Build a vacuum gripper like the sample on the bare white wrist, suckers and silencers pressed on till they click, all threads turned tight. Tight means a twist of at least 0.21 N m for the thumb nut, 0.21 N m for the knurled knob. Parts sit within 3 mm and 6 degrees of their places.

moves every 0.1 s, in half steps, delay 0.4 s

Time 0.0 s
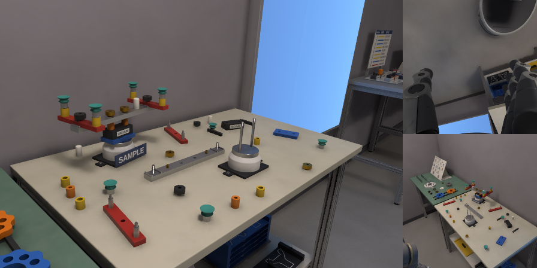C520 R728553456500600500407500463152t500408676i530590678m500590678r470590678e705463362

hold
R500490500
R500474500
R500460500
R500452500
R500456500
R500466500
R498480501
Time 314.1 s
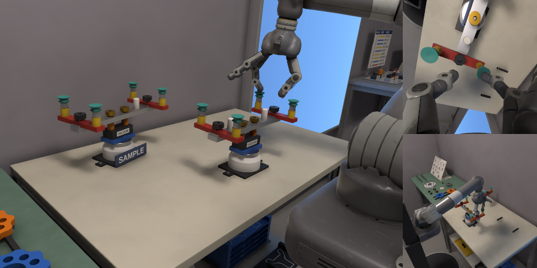C520 R559551504490600503409490541049t500462676i530624657m500535678r470624657e644498445

R519428430497500492500m500495498e499454443
R518434436497500492500e497458447
R515444445
R511458462497500495500m500499500
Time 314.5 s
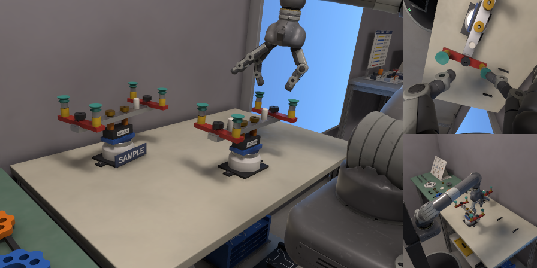C520 R562539494495600502409495541063t500457675i530625657m500544679r470624657e644490437

R510470472497500495500e496488486
R504484483
hold
R500500500
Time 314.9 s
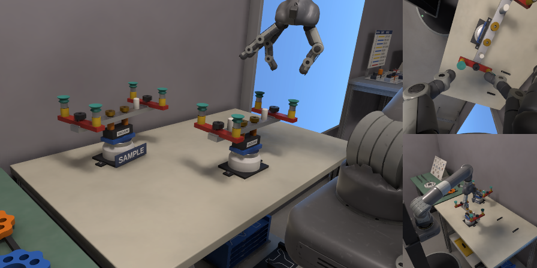C520 R565527482499600501409499541060t500457675i530625657m500541678r470624657e644483427

hold
hold
hold
hold
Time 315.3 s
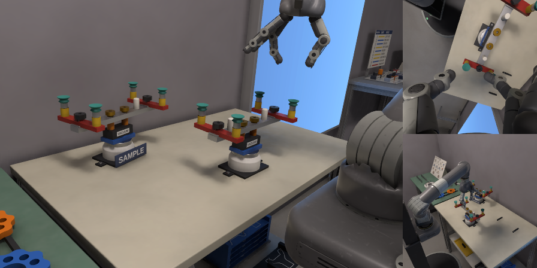C520 R566525480500600500409500541060t500457675i530625657m500540678r470624657e644483426

hold
hold
hold
hold
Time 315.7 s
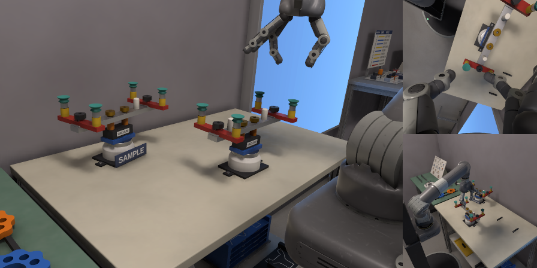C520 R566525480500600500409500541060t500457675i530625657m500540678r470624657e644483426

hold
hold
hold
hold
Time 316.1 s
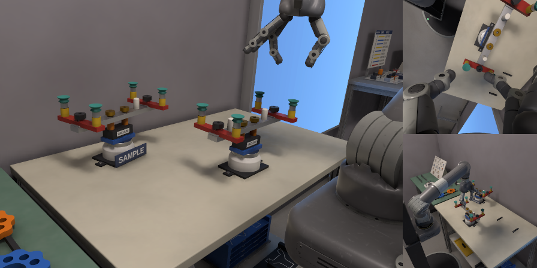C520 R566525480500600500409500541060t500457675i530625657m500540678r470624657e644483426

done
